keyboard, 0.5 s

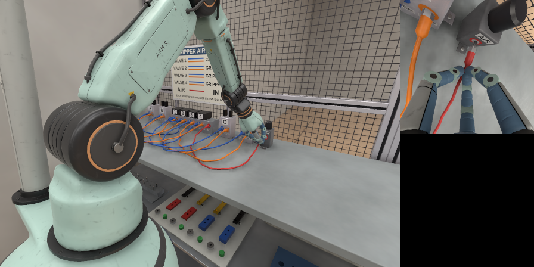R 256 307 750, 53 82 20, 68 -28 -68, 1, tips 0 -15 147, 6 1 149, -4 1 148. Base. Camera 366, -1 34 94, 100 2 0

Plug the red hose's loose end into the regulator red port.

> a2 s2 z40 thumb 0 12 -10 index -13 -8 -19 middle 13 -8 -18
